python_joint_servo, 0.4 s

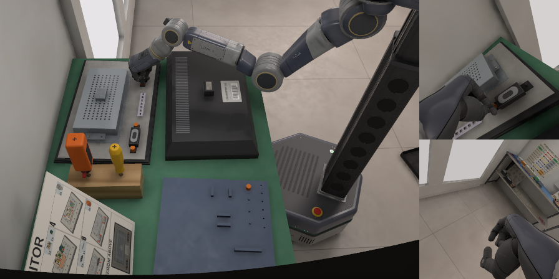R joints 42 49 6 52 -2 -64 -4, 530 -636 78, 0 0 -100, 72 -69 0, 4, tips 18 33 106, 18 61 108, 7 43 74, -10 40 66, -22 39 60. L joints 10 42 -6 57 -7 -63 19, 666 292 43, 0 0 -100, -93 -37 0, 0, tips 7 -50 121, 20 -33 118, 6 -45 63, -10 -43 56, -22 -42 51. Torso joints 619. Base. Camera 146 1099 935, 19 -58 -79, -93 -37 4
right.servo_j([0.736, 0.862, 0.099, 0.905, -0.041, -1.116, -0.061])
right.gripper.move(0.004)
right.move_thumb(0.018, 0.033, 0.106)
right.move_index(0.018, 0.061, 0.108)
right.move_middle(0.007, 0.043, 0.074)
right.move_ring(-0.010, 0.040, 0.066)
right.move_little(-0.022, 0.039, 0.060)
left.servo_j([0.175, 0.735, -0.112, 0.989, -0.122, -1.103, 0.330])
left.gripper.move(0.000)
left.move_thumb(0.007, -0.050, 0.121)
left.move_index(0.020, -0.033, 0.118)
left.move_middle(0.006, -0.045, 0.063)
left.move_ring(-0.010, -0.043, 0.056)
left.move_little(-0.022, -0.042, 0.051)
torso.move(0.619)
base.move(0.000, 0.000, 0.000)

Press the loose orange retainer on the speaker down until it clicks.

right.servo_j([0.733, 0.865, 0.097, 0.900, -0.045, -1.115, -0.056])
left.servo_j([0.178, 0.738, -0.110, 0.953, -0.119, -1.075, 0.330])
left.gripper.move(0.001)
left.move_thumb(0.018, -0.074, 0.109)
left.move_index(0.022, -0.022, 0.110)
left.move_middle(0.007, -0.045, 0.063)
left.move_ring(-0.010, -0.043, 0.054)
left.move_little(-0.022, -0.043, 0.050)
